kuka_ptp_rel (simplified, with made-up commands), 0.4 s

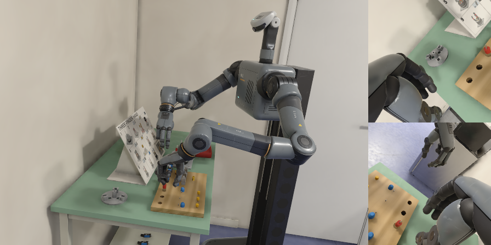R joints 48 18 -51 99 53 -71 -2, 514 131 223, -1 0 -100, 30 96 0, 31, tips 17 22 124, 26 69 125, 6 70 124, -13 40 67. L joints 1 54 0 108 69 -66 -23, 528 376 172, 0 0 -100, -81 59 0, 23, tips 16 -27 124, 25 -67 125, 6 -66 125, -13 -40 67. Torso joints 760. Base. Camera 692 1313 679, -20 -94 -29, -98 18 8

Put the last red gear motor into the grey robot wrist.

R: PTP_REL {A1 -1.67, A2 -4.94, A3 -5.00, A4 -9.08, A5 -3.92, A6 7.42, A7 -1.87}
R: GRIP(28.4)
R: SET_thumb({thumb_x 0.0, thumb_y -1.4, thumb_z 0.5})
R: SET_index({index_x -0.3, index_y 4.3, index_z 0.5})
R: SET_middle({middle_x 0.0, middle_y 2.5, middle_z 0.5})
